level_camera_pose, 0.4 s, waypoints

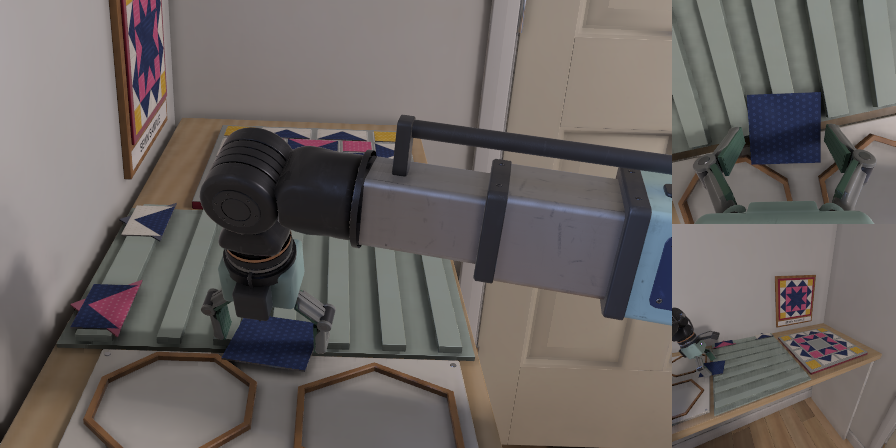R -51 487 718, 6 94 34, 98 0 -19, 96. Base. Camera 510, 2 44 90, 100 -4 0
R487622430506594534598500481096 B500500500

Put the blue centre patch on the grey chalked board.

R487622430506594534598500481085
